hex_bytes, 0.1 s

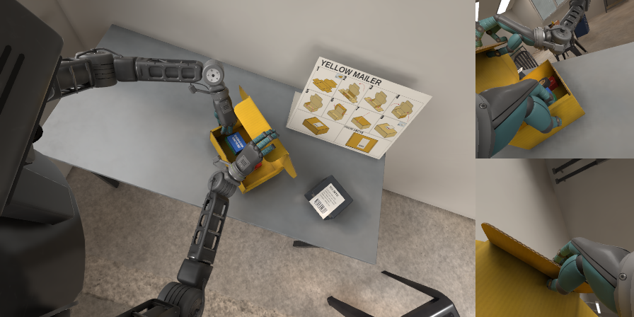R 202 681 323, 80 -3 60, -4 -100 -1, 17, tips 15 31 124, 23 63 125, 6 63 126, -10 41 66. L 63 866 431, 4 100 -7, -51 8 86, 3, tips 15 -37 124, 24 -55 126, 7 -55 125, -10 -43 55. Base. Camera 913, 13 93 34, 99 -14 0

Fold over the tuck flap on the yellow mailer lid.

80080E7F48A57F28089C07FF78180080087F80080087F80080080080080480F81E7F38057FFFFF7DE8D188481B78184680D795846800800800800800800
